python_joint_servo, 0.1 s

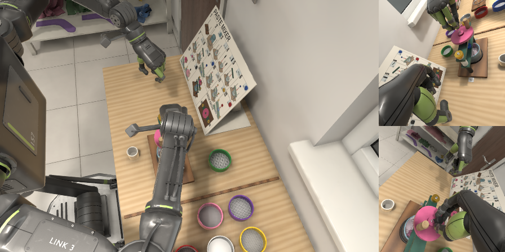R joints 87 37 -92 106 98 -49 -18, 428 -14 211, 0 3 -100, 12 99 3, 9, tips 14 33 124, 23 57 125, 6 57 125, -10 43 55, -22 42 51. L joints 82 72 -90 120 88 -47 -5, 419 217 198, 0 -2 -100, -61 79 -2, 20, tips 16 -23 106, 17 -72 108, 6 -44 74, -10 -40 66, -21 -39 59. Torso joints 457. Base. Camera 366 -435 916, 15 51 -85, 97 -26 2
right.servo_j([1.524, 0.641, -1.613, 1.851, 1.711, -0.861, -0.313])
right.gripper.move(0.009)
right.move_thumb(0.014, 0.033, 0.124)
right.move_index(0.023, 0.057, 0.125)
right.move_middle(0.006, 0.057, 0.125)
right.move_ring(-0.010, 0.043, 0.055)
right.move_little(-0.022, 0.042, 0.051)
left.servo_j([1.437, 1.260, -1.566, 2.096, 1.542, -0.826, -0.095])
left.gripper.move(0.020)
left.move_thumb(0.016, -0.023, 0.106)
left.move_index(0.017, -0.072, 0.108)
left.move_middle(0.006, -0.044, 0.074)
left.move_ring(-0.010, -0.040, 0.066)
left.move_little(-0.021, -0.039, 0.059)
torso.move(0.457)
base.move(0.000, 0.000, 0.000)

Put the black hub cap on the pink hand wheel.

right.servo_j([1.513, 0.630, -1.617, 1.855, 1.697, -0.852, -0.311])
right.gripper.move(0.000)
right.move_thumb(0.015, 0.046, 0.120)
right.move_index(0.022, 0.049, 0.122)
right.move_middle(0.006, 0.051, 0.122)
right.move_ring(-0.010, 0.044, 0.055)
left.servo_j([1.413, 1.364, -1.553, 2.080, 1.568, -0.817, -0.141])
left.gripper.move(0.021)
left.move_middle(0.006, -0.044, 0.073)
